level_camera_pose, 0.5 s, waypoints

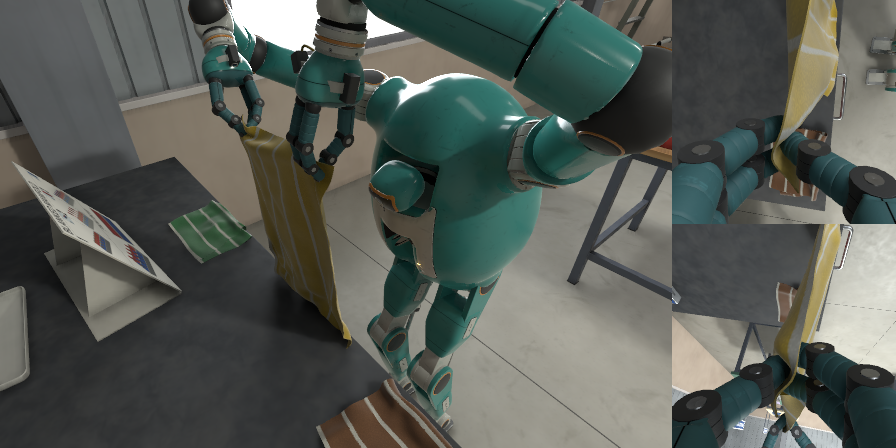R -176 266 672, 27 72 -63, 78 22 58, 0, tips 0 -4 146, 12 5 148, -12 4 147. L -36 249 480, -23 97 -3, 80 20 57, 0, tips 0 6 146, 12 -4 148, -12 -3 147. Base. Camera 1513, -2 59 81, 100 4 0
R456566418527572437578522558000t500500500i500500500m500500500 L491562370477597497580520557000t500500500i500500500m500500500 B500500500

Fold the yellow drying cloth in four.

R448575413526573436579522558000t500513494i500489495m500489495 L483570365477597497580521557000t500486493i500511495m500510495
